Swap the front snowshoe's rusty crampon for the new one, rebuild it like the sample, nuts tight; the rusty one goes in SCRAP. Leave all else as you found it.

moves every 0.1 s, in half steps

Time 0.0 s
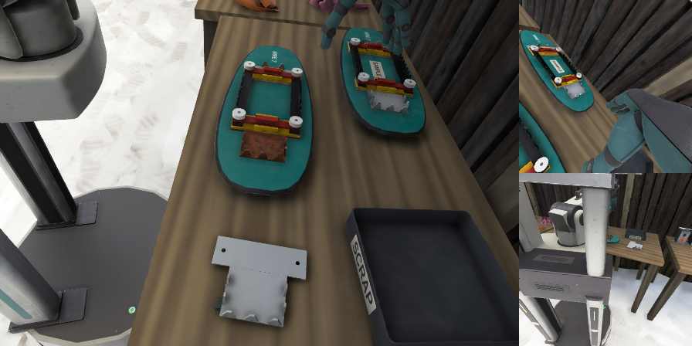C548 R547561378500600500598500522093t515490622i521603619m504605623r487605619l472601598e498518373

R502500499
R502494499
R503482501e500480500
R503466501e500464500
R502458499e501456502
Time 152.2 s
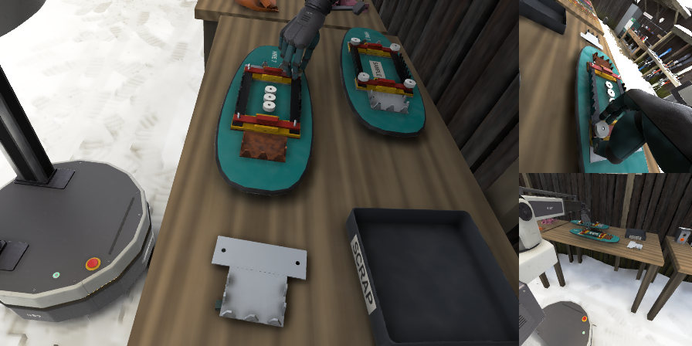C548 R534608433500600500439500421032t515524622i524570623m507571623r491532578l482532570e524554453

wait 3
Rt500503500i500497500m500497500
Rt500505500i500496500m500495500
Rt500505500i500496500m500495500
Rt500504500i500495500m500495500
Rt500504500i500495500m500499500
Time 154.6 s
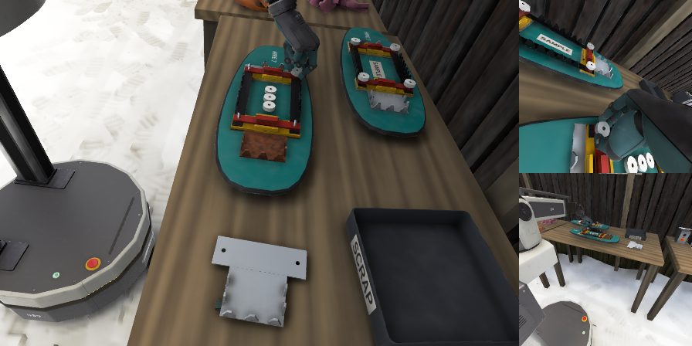C548 R534608433499600500582501442019t516530621i524564623m506565623r492529566l483530558e485553440

R497500497501396498500
R499500496501398498500
R499500496502396500500t499512496m500491497
R499500496504394499500
R499500496504392501500
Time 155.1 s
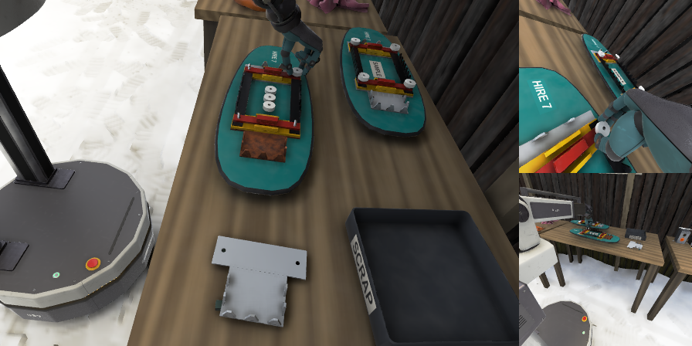C548 R534608433499600499593501537019t515531621i524564623m506566623r492529564l483531556e486553418

R499500496502390501500
R501500496502390501500
R501500498502388501500
R501500496502388501500
R501500496503388503500
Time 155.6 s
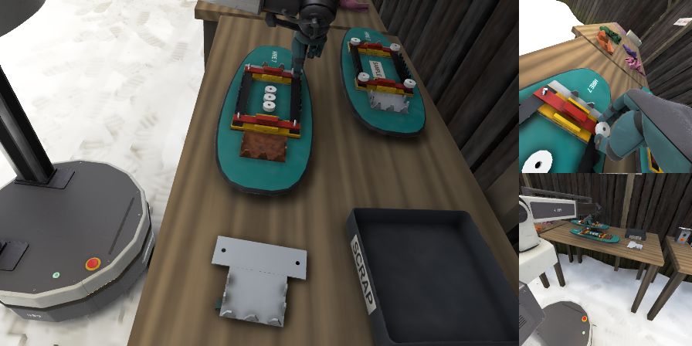C548 R534608433501600499504501600019t515530621i524563623m506565623r492529564l483531556e511554408

R501500496501388504500
R501500498500400502500
R501500498500442502500
R501498498501480504500
hold
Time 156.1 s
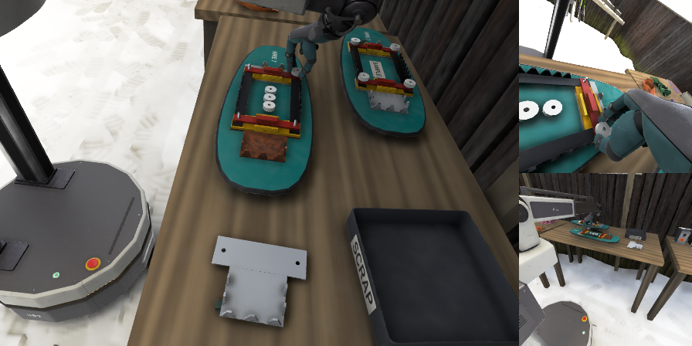C548 R534608433500600500440500580019t515530621i524563622m506565623r492529564l483531556e529554414

hold
Rt500509497i499496499m500494498
Rt500503500i500499500m500498500r500500499
R500498498500502500500t500499500i500501500m500501500r500500501
R500496498500506500500r499500500
R500494500500520500500t500499500i500501500m500501500r500500499
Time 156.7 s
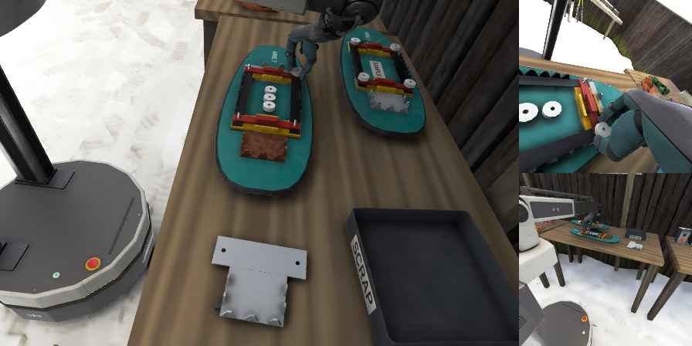C548 R534608433499600500443499582023t515528622i524564623m506567623r492529565l483531556e529554413

R500494500500540500500i500501500r500500499
R500496498500572498500t500497500i500503500m500503500
R500498498500598498500t500496500i500503500
R500498500500608500500t500498500i500503500
R500500500500612500500m500502500r500500503l500500504
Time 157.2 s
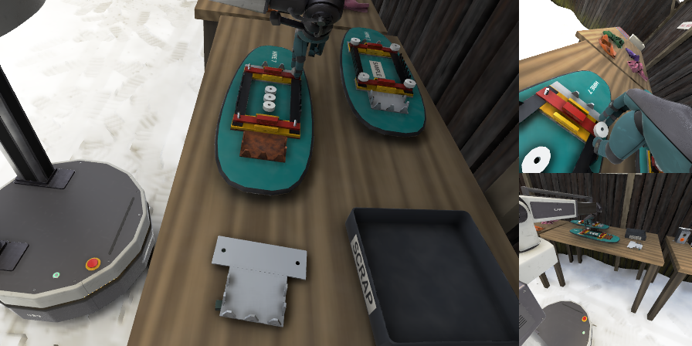C548 R534607433499600499521501598030t515525622i524568623m506570623r492529564l483531557e511553407

R500500500500612498500i500502500r500501507l500500505
R500500500500612498500i500502500r500501505l500501509
R500500500500612498500t500499500r499502506l500500505
R500500500500610498500r499502505l500500506
R500498500499606496500r499502504l500501506
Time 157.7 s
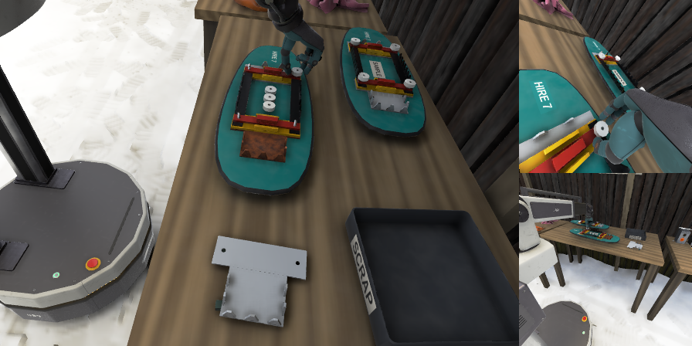C548 R534607433498600501595501530032t515524622i524571623m506571623r491531574l482531566e486552419

R502498501497604497500r500501503l500501506
R502500501498604499500r500500502l500501502
R502500501498606499500l500501502
R502498500498606499500r500500501
R503498497496610501500
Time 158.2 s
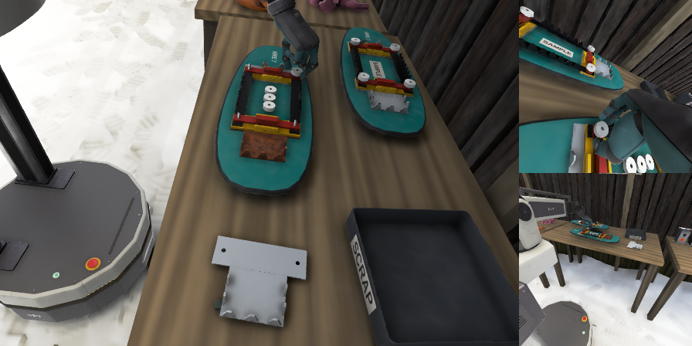C548 R534607433500600502577501436032t515524622i524571623m506571623r491532578l482532570e485552441

R503498497496612501500
R504498499498612500500
R501500498499612502500
R501502498499612502500
R502504500499612502500
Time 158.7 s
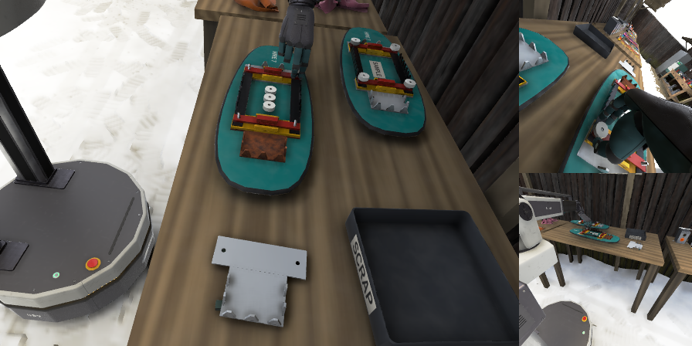C548 R534607433501600501491501400032t515524622i524571623m506571623r491532578l482532570e508553455

R501506498499610504500
R501504498499578504500
R501500498499532504500
R500498498500508502500
R500500498
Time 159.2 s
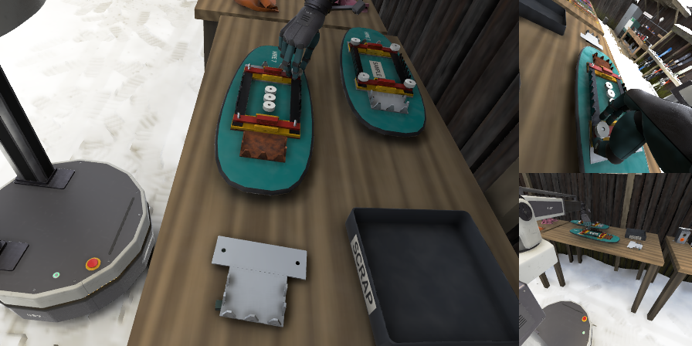C548 R534608433500600500439500421032t515524622i524571623m506571623r491532578l482532570e524554453

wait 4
R500500500
hold
hold
Rt500501500m500498499
Rt500504500i500497500m500495499
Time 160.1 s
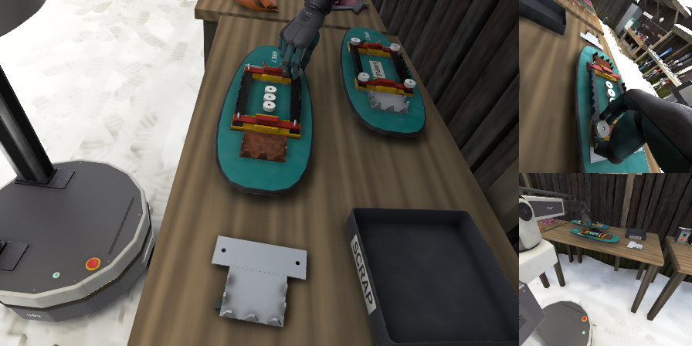C548 R534608433500600500439500421032t515524622i524571623m506571623r491532578l482532570e524554453

Rt500505500i500496500m500494500
Ri500496500
Rt500504500i500496500m500496500
Rt500499500i500496500m501500500
Ri500496500
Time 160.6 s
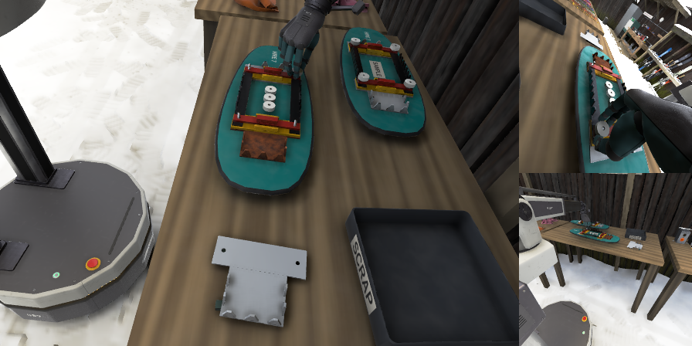C548 R534608433500600500439500421023t515528622i524565623m506565623r491532578l482532570e524554453

Rt501503499i499500500m500498499
Rt501510498i499497499m499495498r500499497l501500499
Rt501512497i499496499m499493498r500499496l501499496
R500500498500498500500i499495499r500499496l502499496
R500498498500482500500r500499496l502499496
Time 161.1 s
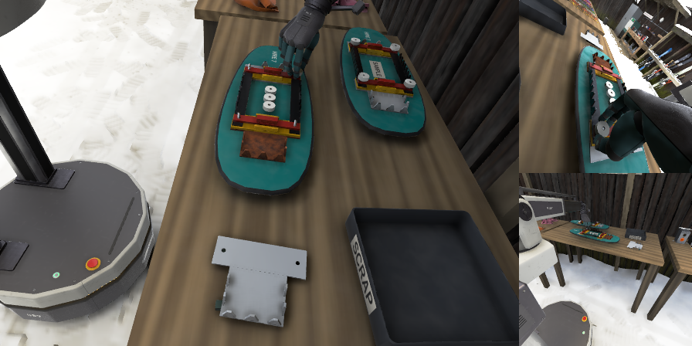C548 R534608433500600500439500421021t515529622i524565623m506564623r492531576l482532568e524554453

R501498498500458500500t501511497i499495499r500499496l502500496
R501500498500428500500i500494499r500499496l501499496
R501500498500404500500r500499496l501499496
R500500498500394500500t501512496m500494497r500499496l500499496
R500500500500390500500t501514495i499493498m500493497r500499496
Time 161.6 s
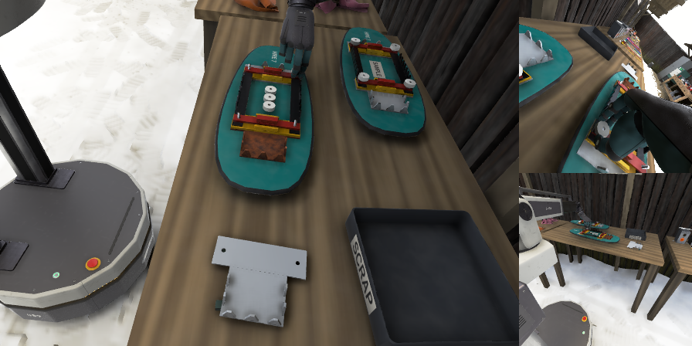C548 R534608433500600500496500400020t515529622i524564623m506564623r492529571l484530561e505554455

R500500500502390500500r500499496
R500500500501390498500r500499496l500501498
R500500500501390498500r500500496
R498500500502390500500
R500500500502394500500
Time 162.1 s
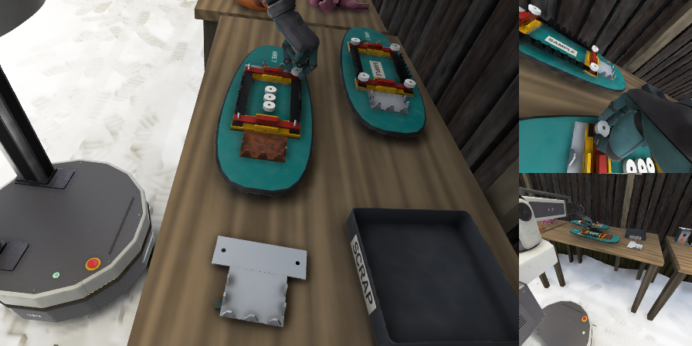C548 R534608433499600499590501457020t515530621i524565623m506564623r492529565l483531557e484553439

R500500500504398499500t500512496i499492498r500500497
R500500498504398499500
R500500498502396500500
R498500500502394501500
R498500500504392501500
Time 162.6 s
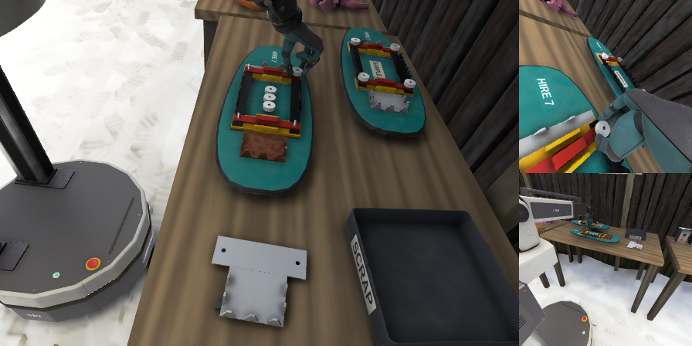C548 R534608433500600498586501551020t513530621i524565623m506565623r492528564l483531557e487553417

R500500498504390501500
R500500498502388501500
R500500498500388502500
R500500498500388502500
R500500498500390502500
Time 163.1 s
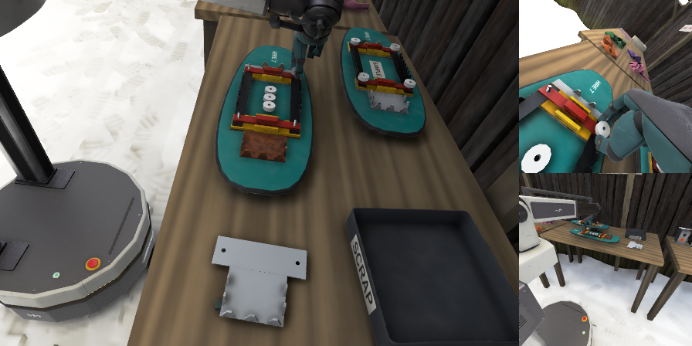C548 R534608433501600499497501600020t513529621i524564622m506564623r492528564l483531557e514554408

R500498498500390502500t503514496
R500498498500412502500
R500498498500456502500
hold
hold
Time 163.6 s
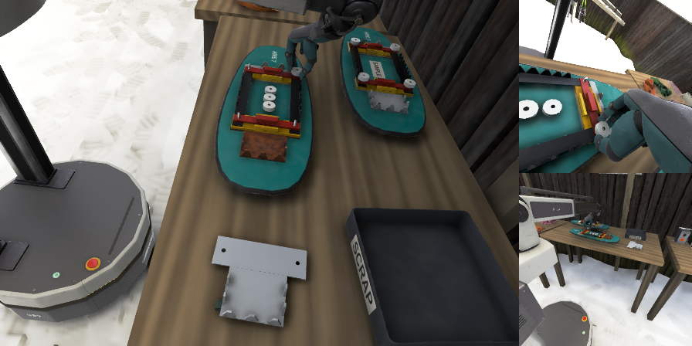C548 R534608433500600500440500580020t514529622i524564622m506564622r492528564l483531557e529554414

Rt501511497i499495499m500495498
Rt500504499i500498500m500498500r500500499
R498496499t500499500i500501500m500501500r500500501l500500501
R498494499500506500500r499500500l499500500
R500494500500522500500i500501500r500500499l501500500
R500494500500542500500t501500500i500501500m500501500r500500499l501500500
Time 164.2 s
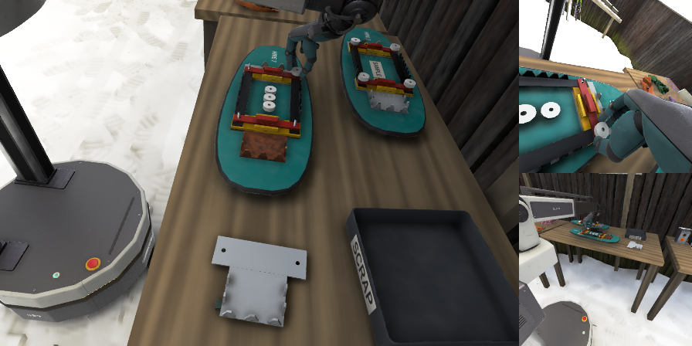C548 R534607433500600500446500584024t514526622i524565623m506565623r492528564l482531557e528553413

R500496498500572500500t500498500i500503500m500503500
R500498498500600500500t501497500
R498500500500610500500t500498500m500502500
R498500500500612498500i500501500m500503500r500500503l500500502
R500500500500614498500i500502500r499501506l500500505
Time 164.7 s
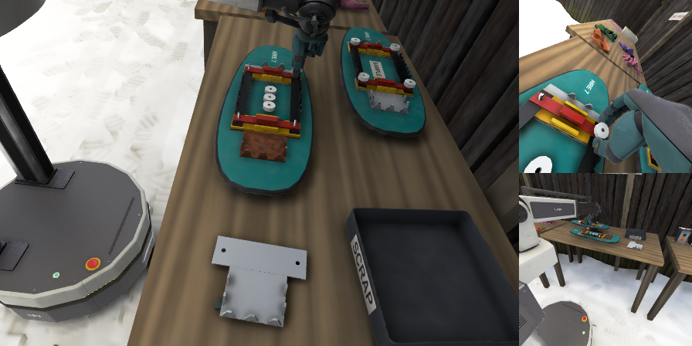C548 R534607433499600499531501595029t514524622i524568623m506569623r492528565l483531557e505553408

R500500500500614498500l500501510
R501500498500612498500t501500500i500502500m501501500r499502509l500500506
R502498500499612496500l500500506
R502498500499608496500r500501503l500500505
R502498501499604496500r500501503l500502505
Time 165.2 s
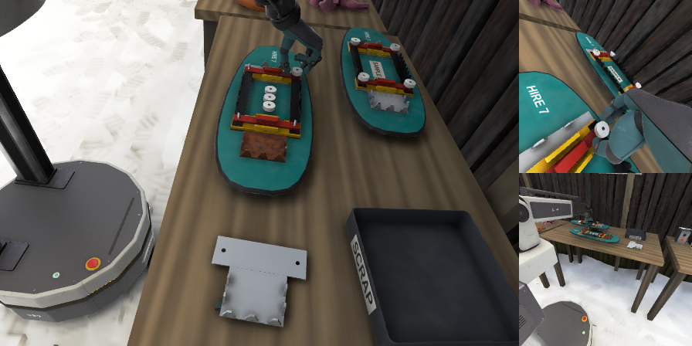C548 R534607433498600501598501521032t515524622i524570623m506571623r491530576l482531567e484552423

R502498501498604499500l500501502
R502498500498606499500l500501502
R504498499498610499500l500501502
R504498499498610499500
R503498497498612499500
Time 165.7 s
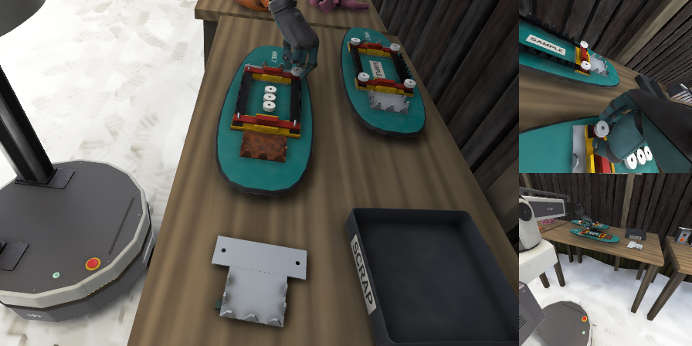C548 R534607434500600502569501428032t515524622i524571623m507571623r491531578l482532570e488552446

R503498497498612500500
R503500497499612502500
R501502498499612502500
R502504500499612502500
R501506498499612502500
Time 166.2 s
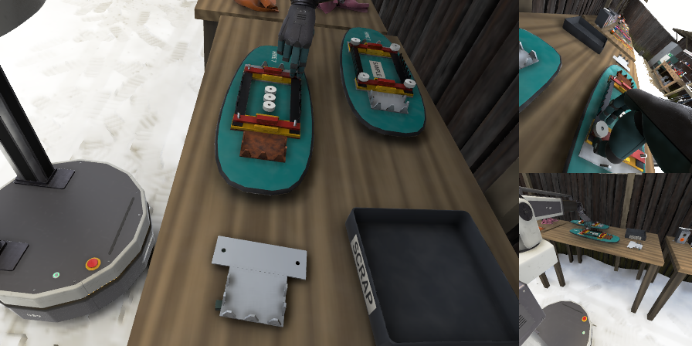C548 R534607433501600501471501404032t515524622i524571623m507571623r491531579l482532570e514553455

R501504498499580502500
R501500498499532502500
R501500498500506502500
hold
Rt500501500i500502500m500499500
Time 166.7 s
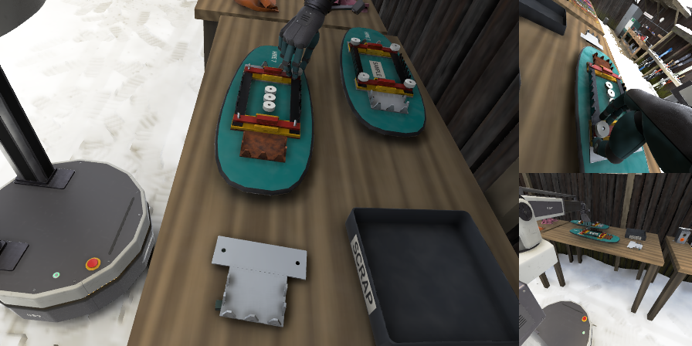C548 R534608433500600500439500421032t515524622i524571623m507571623r491531579l482532570e524554453

Rt500504500i500498500m500496500
Rt500505500m500495500
Rt500505500m500495500
Rt500504500i500497500m500495500
Rt500499500m499500500
hold
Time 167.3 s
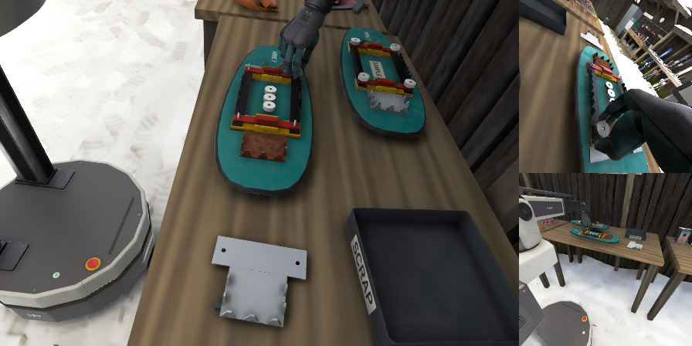C548 R534608433500600500439500421023t515529622i524568623m507566624r491531579l482532570e524554453

Ri500497500m500500499
hold
Ri500497500
Rt500505499i499500500m500498499r500500499
Rt501509498i499498500m500496499r500499496l501499497
Rt500507498i499499499l501499496
R500500498500482500500t500506498i500497499m500496499r500499496
R501500498500458500500t500507498i500496499m500495499r500499496l501499496
R501500498502430500500t500508497m500495498r500499496l501500496
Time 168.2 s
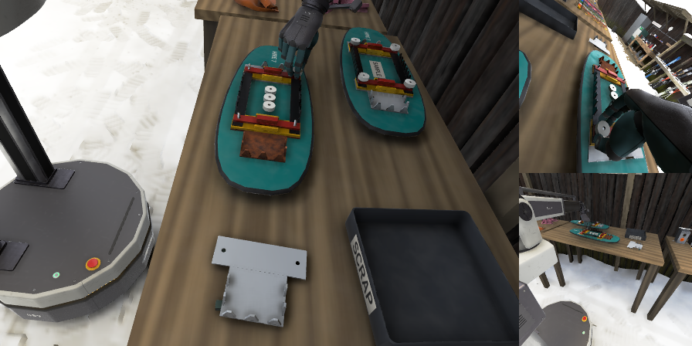C548 R534608433500600500452500412021t516530622i524565622m506566623r491530574l483531566e520554454

R500500498502404500500t500509497r500499496
R498500499500392500500t500509497m500494497r500499496l501500496
R498500499500390498500t500511497i499497499m500494498r500499496l501500496
R498498499500390498500t499512496i499496499m500493498r500499496l501500496
R498498499500390498500r500499496l500500497
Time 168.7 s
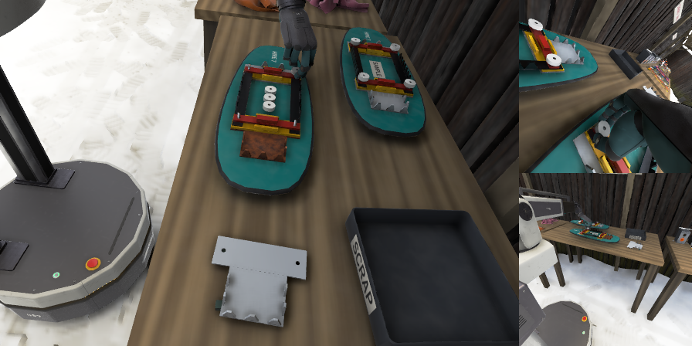C548 R534608433499600500547501412020t517531621i523564622m506566622r492529569l484531559e494554451

R500500498502390500500r500500496
R500500498502390500500
R500498498503392497500
R500498498503396497500t498511497r500500497
R499500496501398498500
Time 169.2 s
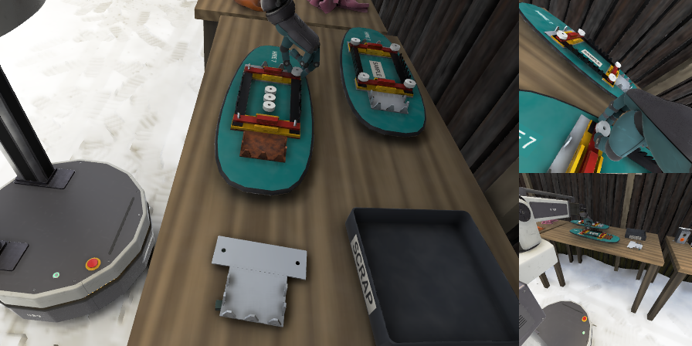C548 R534608434499600499600501495019t516531621i523565622m506566623r492528565l483531557e482553430

R499500496502398500500
R500498498504394501500
R501498498504392501500
R501500498504390501500
R501498498504388501500
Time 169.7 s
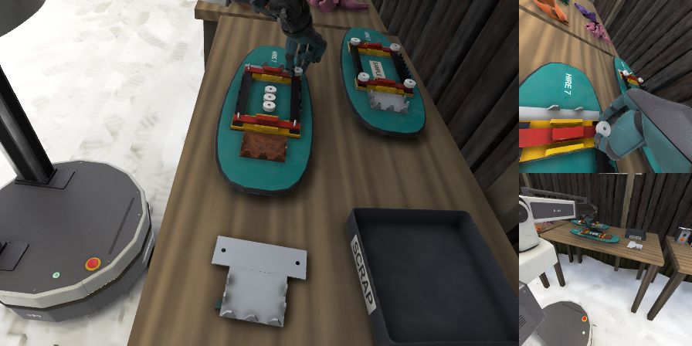C548 R534608433500600499558501582019t516531622i523564622m506566623r492528564l483531556e496553411

R501498498502388501500
R501498498502390501500
R501498498503390503500
R502498500501388504500
R502498500501410504500
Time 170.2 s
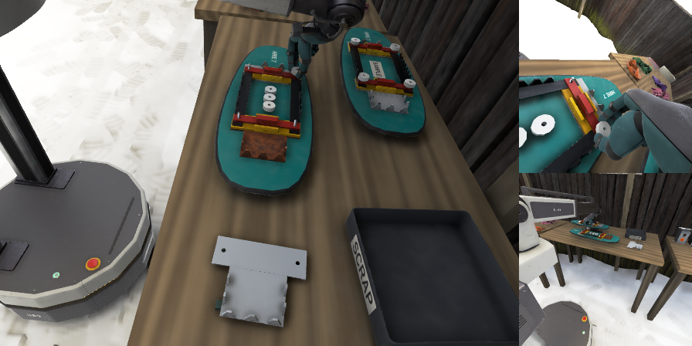C548 R534608433501600500457501590019t516530622i523564622m506566623r492528564l483531556e524554411

R502498500501454504500
R500498500
hold
Rt497510496i500498499
Rt498506498i500499500m500496499r500500499
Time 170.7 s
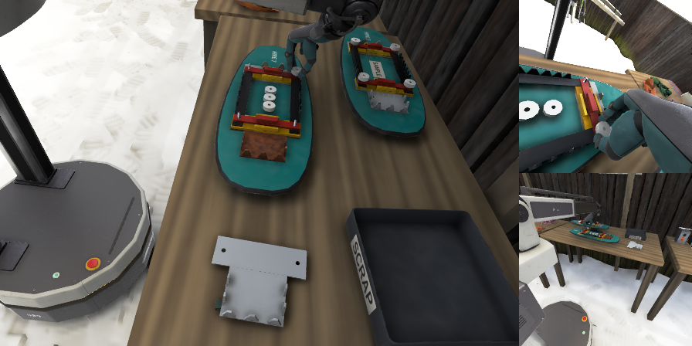C548 R534608433500600500440500580020t516530622i523564622m507565623r492528564l483531556e529554414

Rt500501500i500499500m500499500r500500499
Rt501500500i500501500m500501500r499500500
R500496500500502500500t501500500r499500500
R500494500500510500500t500500499i500502500m500501500r500500499
R500492500500528500500t499500500i500502500m500502500r500500499
